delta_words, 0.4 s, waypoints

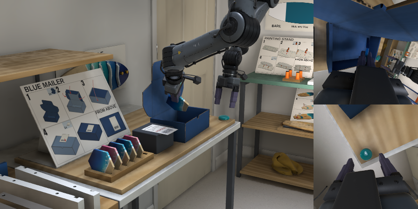R 306 495 1898, -16 98 -14, -65 0 76, 78. L 74 415 1685, 7 76 64, 39 -61 69, 7. Base. Camera 589, 0 25 97, 100 1 0

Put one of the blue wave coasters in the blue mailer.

R away 1 L right 20 down 50 away 35 tipaway 0 close 7
